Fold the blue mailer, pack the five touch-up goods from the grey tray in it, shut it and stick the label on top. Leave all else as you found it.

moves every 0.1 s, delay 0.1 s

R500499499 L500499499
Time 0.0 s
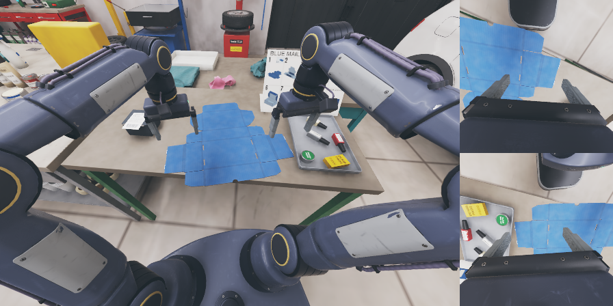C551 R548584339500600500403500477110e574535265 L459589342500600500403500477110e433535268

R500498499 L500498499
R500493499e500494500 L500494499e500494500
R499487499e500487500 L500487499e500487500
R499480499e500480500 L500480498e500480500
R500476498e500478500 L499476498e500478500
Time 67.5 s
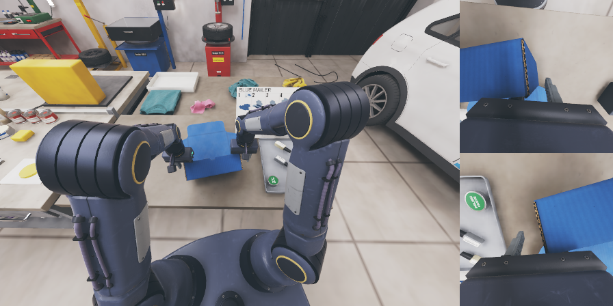C551 R515648359496600505400496494051e538538300 L451647348501599512400501502036e461540280

hold
hold
L493501497
hold
hold
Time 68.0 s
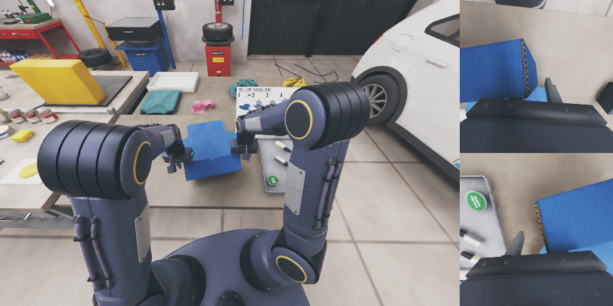C551 R515648359496600505400497494051e538538300 L450647348500599513400500501036e461540280

hold
hold
R507501501501501499500 Le503502502
Le508503503
Le512504503
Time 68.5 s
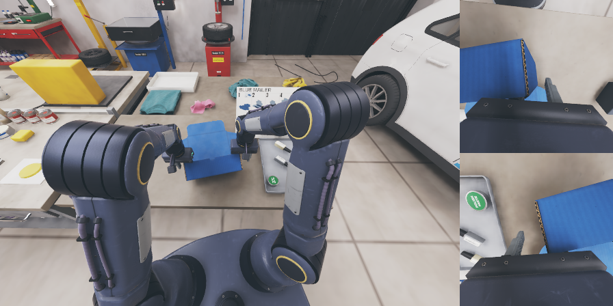C551 R515648359497600505400497494051e538538300 L450647348500599512400500501036e462540280

R506501501502502499490 Le511503502
R506501500504502500500 L493500496503501501500
R505500499507502500500 L493499495506501502500
R505501496511502501500 L493499493510501503500
R506502496515502502483 L492500492514501503500
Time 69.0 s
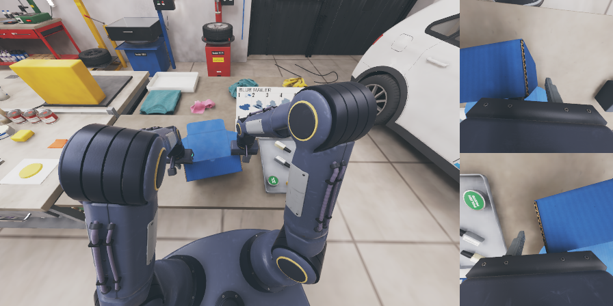C551 R515648358495599511400496494045e539537298 L450647348498598518400498501037e467541278

R506504495518502502500 L491502492517501504500
R507506495519503502500 L489503491518502504500
R506509494520503503500 L488506491519502504500
R506511495521503504500 L488508491520502504500
R505513495521503504505 L488510491520502504500
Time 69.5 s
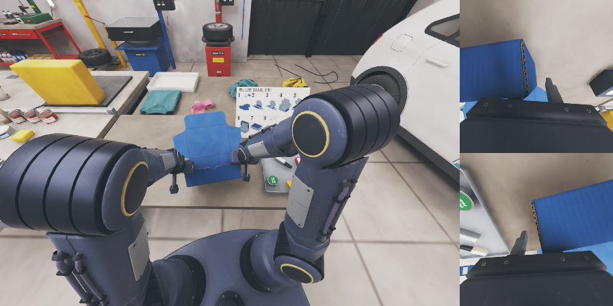C551 R514650356490592538401492493037e537534289 L450648346493589544400492501038e465536269

R505515496521504504500 L488512491520502504500
R505515497520504503500 L488512492520501504500
R507516498520504503500 L489513493519502504500
R508515499519504503500 L490513495518502503500
R508515500517504503500 L491514495517502503500
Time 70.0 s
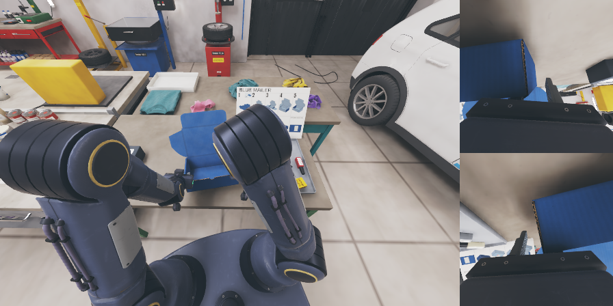C551 R512658353484570570401488490038e509542288 L448654344488566574401484498038e454539279

R508514501515504503500 L491514495514501502500
R508514501513504503500 L491513495512501502500
R508512501511504502500 L491512496510501502500e497533537
R509510501508503501500 L491510495507501502500e492528529
R510506501 L492507496
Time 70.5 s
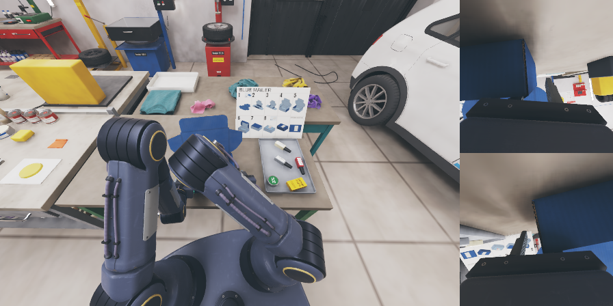C551 R510665353483552584402486488037e486564296 L447661344488547587402482495038e457554300

R508503500502502498500 L495504496501499498500
R499501498500499489500 L502503497500493488500
R492501498498496484500 L507503498498490482500
R490500497494497487500 L508504498491492486500
R492500499490499493500 L507505499484497492500
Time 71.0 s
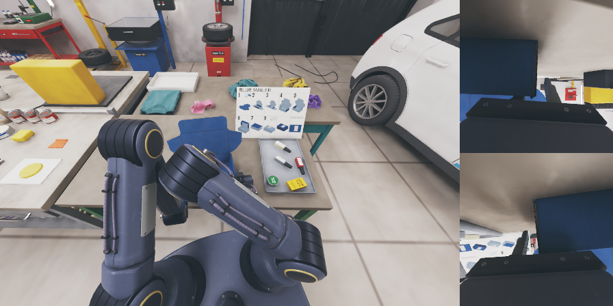C551 R509666353486554583401497485032e482566291 L448663343487548587401496487033e453557304

R497500501486500497500 L505507500482500496500
R500503502484500498500 L502509501482500498500
R501506504483500497500 L500511503481500498500
R500510506481500496500 L500511506480500497500
R499512509480501497500 L499512509480500497500
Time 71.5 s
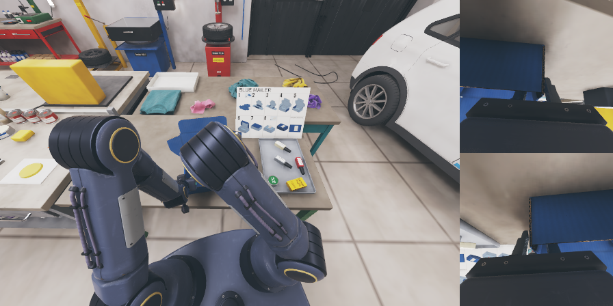C551 R506667354490573568401501484033e495552291 L449667344490572568401500485033e448547293

R500511510483501497500 L499511509483500497500
R501506506490500498500 L500506505490500498500
L500502500
hold
hold
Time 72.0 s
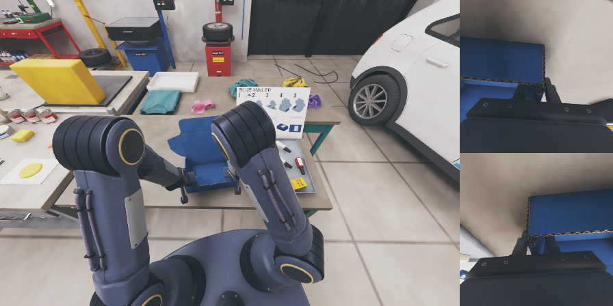C551 R506671357493587549401501484032e507548299 L449671348493586550401501485033e451547292

hold
hold
R502499498
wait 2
L500499498
hold
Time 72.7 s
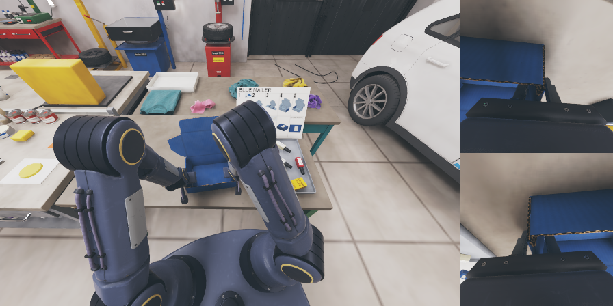C551 R506671357493587549401501484033e508547299 L449671348493586550401501484033e451547292

L500499499
R501499499500500500481 L500499500500500500481
R501499500 L500499502499501501500
R501499502500501501500 L499499505
R501499503 L499499505
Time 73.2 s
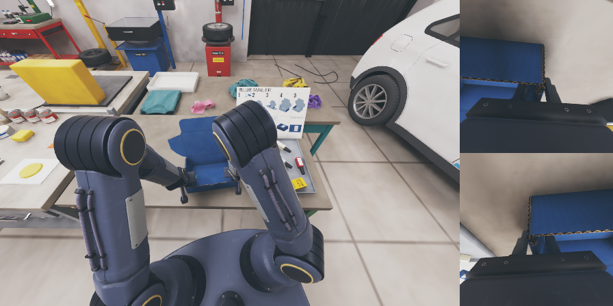C551 R506671357493587549401501484033e508547299 L449671348493586550401501485033e452547292

R502499502501501501500 L499499502500500501500
hold
R502500499500500500485 L500499499500500501486
R501500499
L500500499500500500500
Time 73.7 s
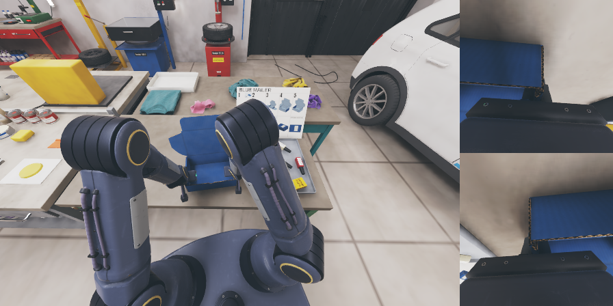C551 R507671358492587549401500485009e509547301 L449671349492587549401500486009e453547292

L500500499
hold
R500503499 L500503499
R500508498 L500509499
R500513498 L500513499
